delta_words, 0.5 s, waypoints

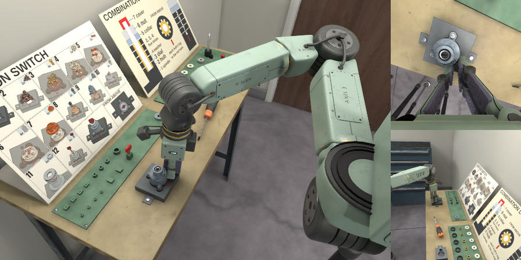R -40 593 446, -9 100 1, 7 0 100, 8. Base. Camera 1457, 2 71 71, 100 -4 0

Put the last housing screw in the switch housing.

R up 1 open 15 B500500500
